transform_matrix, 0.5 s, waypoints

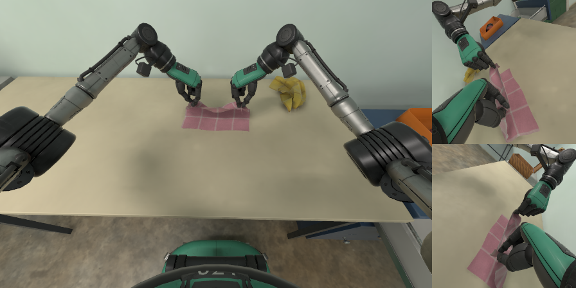R 586 -85 885, -1 0 -100, 2 100 0, 0, tips 15 37 124, 17 50 125, 6 45 63, -10 43 56, -22 42 51. L 592 86 883, 0 1 -100, 0 100 1, 0, tips 7 -45 120, 18 -51 123, 6 -45 63, -11 -43 56, -22 -42 51. Base. Head 0 45. Camera 148 0 1254, 58 0 -81, 0 -100 0
right matrix: -1.000 0.018 -0.010 0.586 0.018 1.000 -0.001 -0.085 0.010 -0.001 -1.000 0.885; gripper: 0.000; thumb: 0.015 0.037 0.124; index: 0.017 0.050 0.125; middle: 0.006 0.045 0.063; ring: -0.010 0.043 0.056; little: -0.022 0.042 0.051
left matrix: -1.000 0.002 -0.004 0.592 0.002 1.000 0.009 0.086 0.004 0.009 -1.000 0.883; gripper: 0.000; thumb: 0.007 -0.045 0.120; index: 0.018 -0.051 0.123; middle: 0.006 -0.045 0.063; ring: -0.011 -0.043 0.056; little: -0.022 -0.042 0.051
base: 0.000 0.000 0.000
head: 0.001 0.786

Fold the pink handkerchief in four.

right matrix: -0.999 0.049 -0.007 0.626 0.049 0.999 0.000 -0.085 0.007 0.000 -1.000 0.889; thumb: 0.018 0.064 0.113; index: 0.022 0.024 0.111; middle: 0.006 0.044 0.063; ring: -0.010 0.042 0.056; little: -0.021 0.042 0.051
left matrix: -1.000 -0.028 -0.001 0.632 -0.028 1.000 0.007 0.086 0.001 0.007 -1.000 0.887; thumb: 0.017 -0.060 0.114; index: 0.020 -0.035 0.115
